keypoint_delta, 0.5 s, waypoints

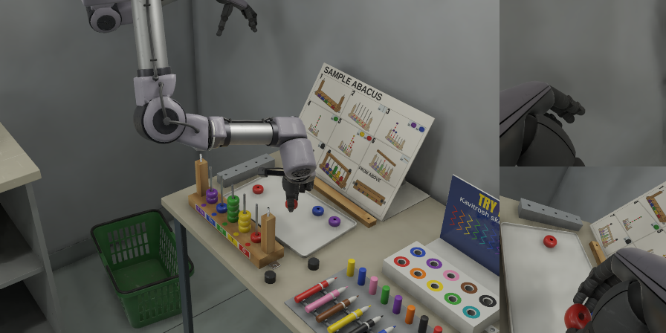R 100 979 1309, 0 100 -1, 10 1 100, 26, tips 15 26 124, 22 67 125, 5 66 125, -11 40 59, -27 37 55. L -45 783 1966, 0 100 0, -94 0 -35, 96, tips 15 12 123, 26 -105 124, 5 -106 125, -16 -106 122, -40 -102 103. Base. Camera 1073, 0 55 83, 100 0 0

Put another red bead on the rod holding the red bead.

R433430441498501517498500488t501511498i500496499m500494498r500501497l500501497 L500500499500500501500500501 B500500500
